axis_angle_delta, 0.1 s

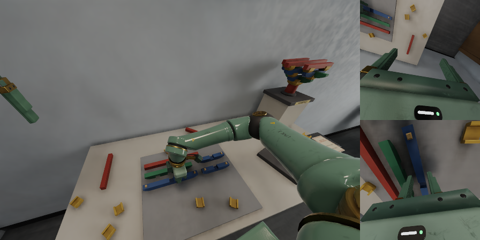R 404 -132 51, 0 1 -100, -99 12 0, 36. L 471 249 440, 0 0 -100, 0 100 0, 110. Base. Head -23 38. Camera 141 -34 599, 73 -31 -62, -39 -92 0

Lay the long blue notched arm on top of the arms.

right position: 0.0 0.0 -1.6; rotation: 0.73 -0.68 -0.06 0.3
left position: 0.0 0.0 0.0
